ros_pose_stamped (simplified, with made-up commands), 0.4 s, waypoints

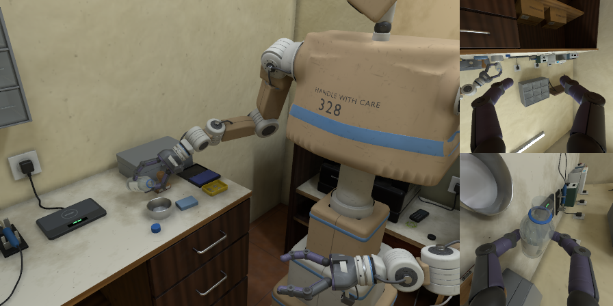R 394 -540 861, 82 -27 -50, 45 -21 87, 42, tips 0 -31 145, 0 28 146. L 392 31 870, 53 -81 -24, 84 54 5, 80, tips 0 49 146, 0 -48 146. Camera 864 320 1431, -64 -63 -44, -70 72 0
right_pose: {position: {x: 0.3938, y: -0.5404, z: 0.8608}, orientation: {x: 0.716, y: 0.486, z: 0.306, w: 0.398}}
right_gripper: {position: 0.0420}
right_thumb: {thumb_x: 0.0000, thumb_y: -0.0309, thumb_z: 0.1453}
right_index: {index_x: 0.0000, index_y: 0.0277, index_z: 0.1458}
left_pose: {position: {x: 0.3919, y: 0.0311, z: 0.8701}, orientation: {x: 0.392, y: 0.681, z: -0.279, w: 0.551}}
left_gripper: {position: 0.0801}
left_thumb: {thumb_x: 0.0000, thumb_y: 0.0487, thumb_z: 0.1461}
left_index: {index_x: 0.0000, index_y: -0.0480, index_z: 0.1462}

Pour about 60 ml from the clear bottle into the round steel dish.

right_pose: {position: {x: 0.3935, y: -0.5400, z: 0.8586}, orientation: {x: 0.712, y: 0.486, z: 0.299, w: 0.409}}
right_gripper: {position: 0.0275}
right_thumb: {thumb_x: 0.0000, thumb_y: -0.0033, thumb_z: 0.1353}
right_index: {index_x: 0.0000, index_y: -0.0122, index_z: 0.1279}
left_gripper: {position: 0.0802}
left_thumb: {thumb_x: 0.0000, thumb_y: 0.0486, thumb_z: 0.1462}
left_index: {index_x: 0.0000, index_y: -0.0488, index_z: 0.1464}
